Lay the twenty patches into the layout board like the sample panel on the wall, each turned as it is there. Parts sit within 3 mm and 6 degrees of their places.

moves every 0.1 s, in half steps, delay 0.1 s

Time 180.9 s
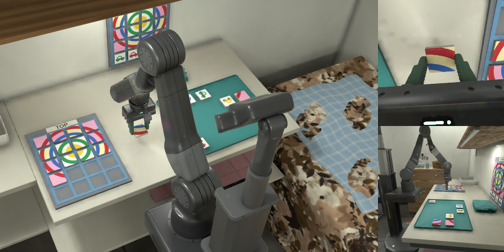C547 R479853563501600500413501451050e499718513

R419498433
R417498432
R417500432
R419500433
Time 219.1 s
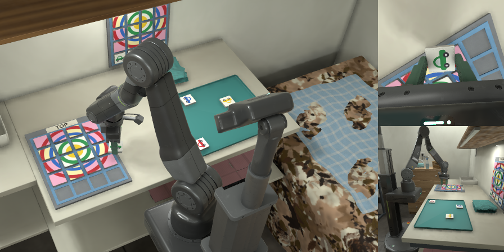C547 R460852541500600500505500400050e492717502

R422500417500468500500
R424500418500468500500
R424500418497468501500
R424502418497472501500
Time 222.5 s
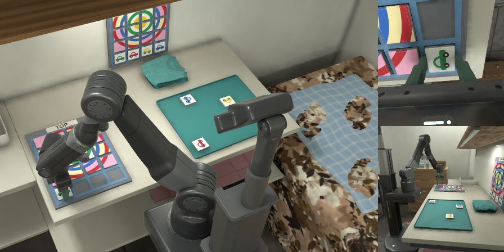C547 R422865501500600500547499412050e466728481

hold
hold
hold
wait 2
R503482499
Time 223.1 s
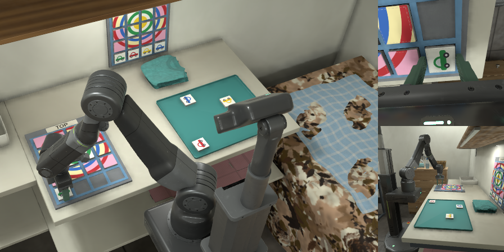C547 R422865501500600499547499412053e466728481

R508464502
R527446513
R553442527
R576452540
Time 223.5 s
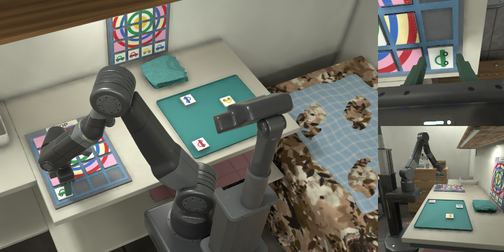C547 R425857503500600499547500412053e472724481

R589472546
R594486549501498498500
R598494550
R597496552
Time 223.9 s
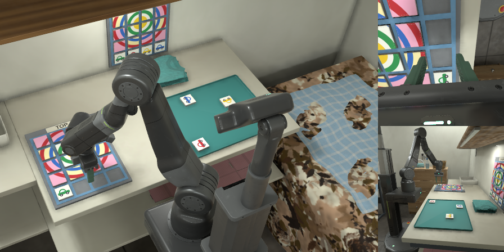C547 R444852513500600499548499412053e486716485

R597498552502498501500
R598500550
R598500550
R598500550501498498500
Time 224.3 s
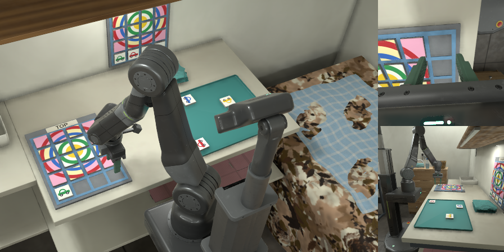C547 R465852523499600500549500413053e496713490

R598500550
R597500552
R595498551500498500500
R597500552
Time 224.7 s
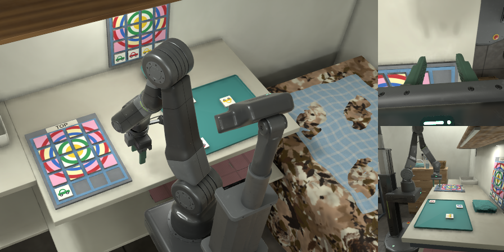C547 R485852534500600500550500413053e505711496

R597500552
R597500552
R595500551501498498500
R597500552
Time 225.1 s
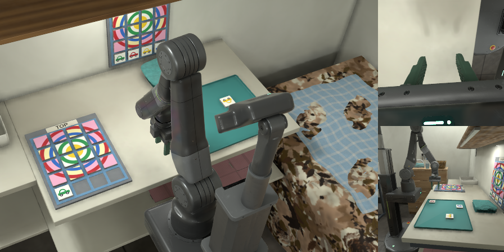C547 R506852545499600499551500414053e513711502

R597502552501498498500
R597506552
R593512550
R584522546501498498500
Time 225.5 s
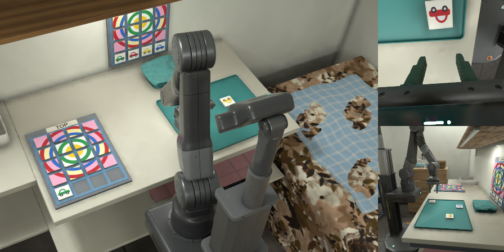C547 R526852556499600499552500414053e521712511

R570532539
R545536526
R520532514
R505518503
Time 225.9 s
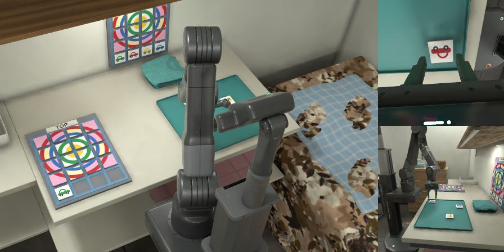C547 R539858563499600499552500415053e527717523

hold
hold
hold
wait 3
R497500496
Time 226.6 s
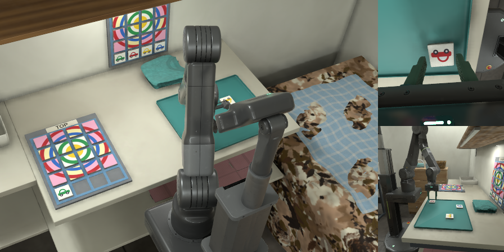C547 R539861563500600499552500415053e527718525

hold
hold
hold
R499506497500500500505
R497514496
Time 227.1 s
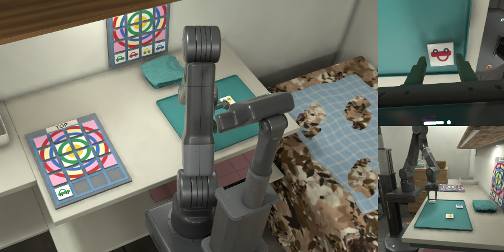C547 R539861563500600499552500415053e526718525

R499522497
R499522497
R501518498
R501512498
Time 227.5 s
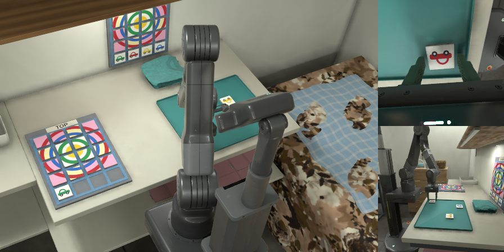C547 R539865562500600499552499415058e526721530

hold
hold
hold
R498500499502500501497
hold
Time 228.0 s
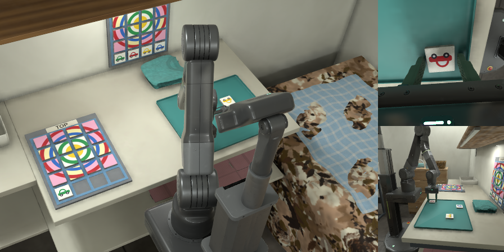C547 R539866562500600499552500415058e526722531

hold
hold
hold
R501498498500500500497
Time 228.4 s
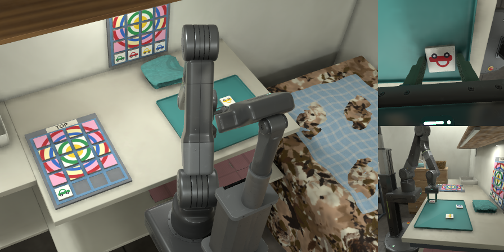C547 R539867562499600500552500415055e526722531

hold
R499498497501500498497
hold
R499500497500500500497
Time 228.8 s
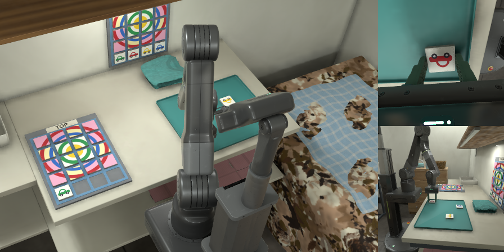C547 R539866562500600500552500415050e526722531

hold
hold
R500490500
R498472499
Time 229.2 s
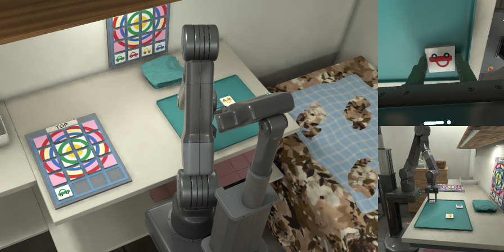C547 R539867562500600500552500415050e526722531

R483454490500502500500
R456440475500508500500
R430444461500518500500
R412462452500530500500
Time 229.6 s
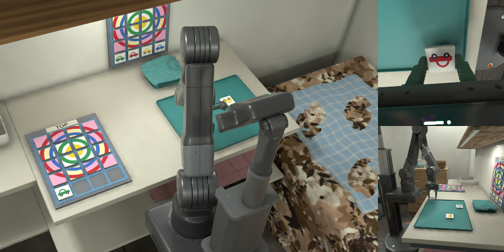C547 R535858560500600500550500414050e524716521

R403482448500540500500
R397494445499548502500
R397498445499552502500
R397500445499554502500
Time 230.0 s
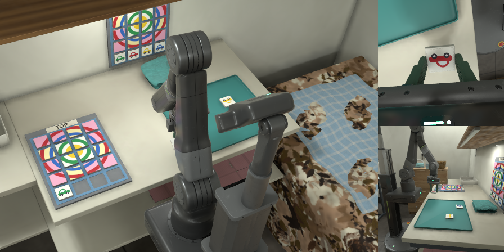C547 R515853550500600500525500403050e516712507

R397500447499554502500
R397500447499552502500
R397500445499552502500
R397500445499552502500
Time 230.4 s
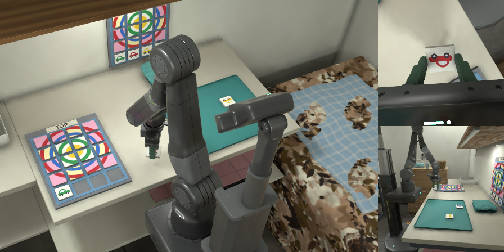C547 R493852539500600500486500401050e508711499

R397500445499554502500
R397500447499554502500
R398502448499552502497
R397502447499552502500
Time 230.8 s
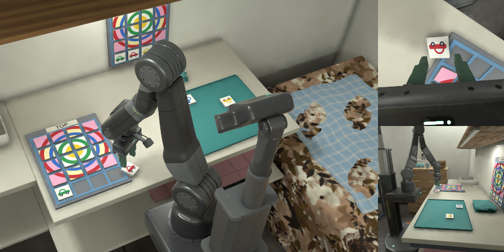C547 R471852527500600501449501414047e499712493

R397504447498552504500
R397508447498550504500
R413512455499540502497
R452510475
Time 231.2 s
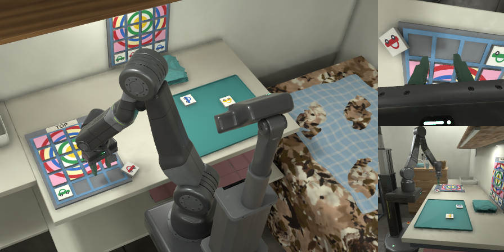C547 R450853516500600501421500438044e489715487

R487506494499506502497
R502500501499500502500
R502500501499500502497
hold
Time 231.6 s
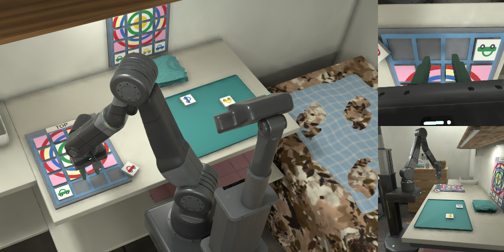C547 R444855513499600501416500446038e484717486

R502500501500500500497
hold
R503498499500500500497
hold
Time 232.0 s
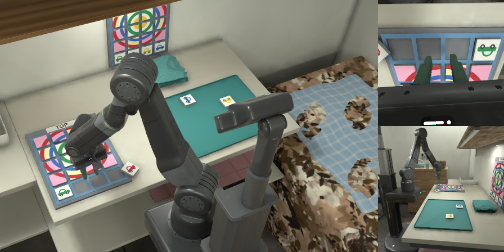C547 R443855513499600500416500446032e484717486

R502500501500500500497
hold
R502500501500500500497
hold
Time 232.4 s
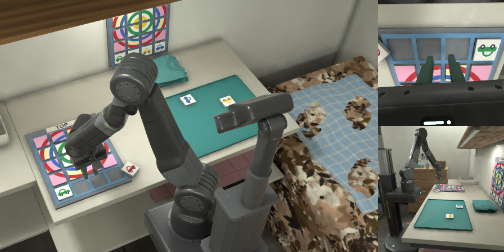C547 R444855513499600500416500446026e484717486

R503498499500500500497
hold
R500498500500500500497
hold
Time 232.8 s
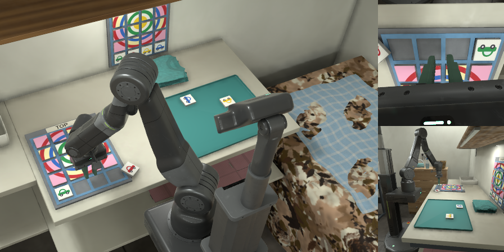C547 R444855513500600500416500446020e484717486

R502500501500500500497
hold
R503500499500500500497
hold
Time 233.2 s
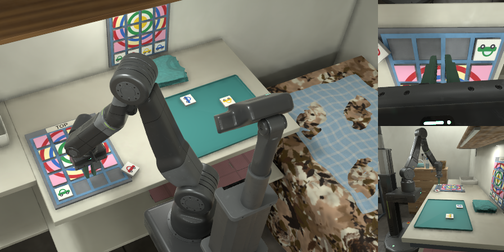C547 R443855513500600500416500446014e484717486

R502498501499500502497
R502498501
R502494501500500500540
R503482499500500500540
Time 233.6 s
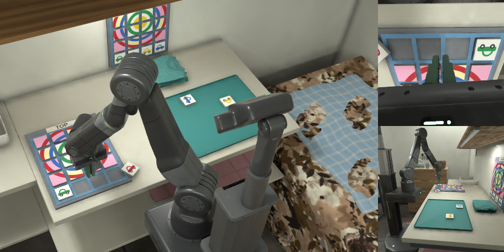C547 R444855513499600500416499446006e485717486

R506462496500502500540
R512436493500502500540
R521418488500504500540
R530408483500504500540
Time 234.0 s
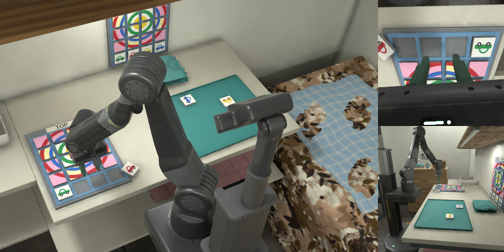C547 R445847512499600500415500447046e492713484

R537406478500504500540
R541406475500504500540
R543408474500504500524
R543408474499504497500
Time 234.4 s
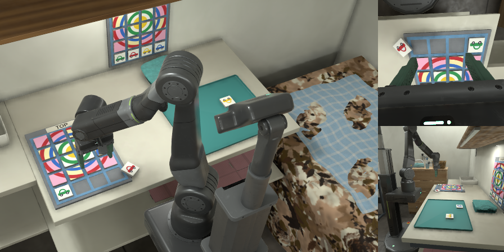C547 R452827508499600501414499449086e515707478

R541412473499504497500
R538422476
R533434480500504500500
R524452487
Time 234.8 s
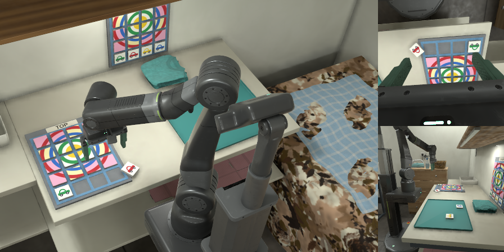C547 R460808502500600501413500452110e537706474

R512472493
R504490497
R501498498
R500500500
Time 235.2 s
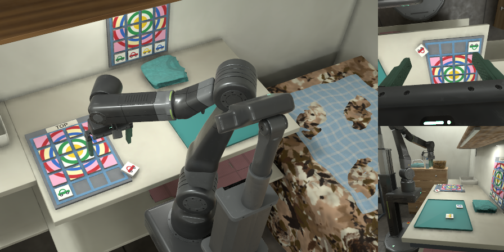C547 R464801500499600501412500453110e545707473

hold
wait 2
R501500503
hold
hold
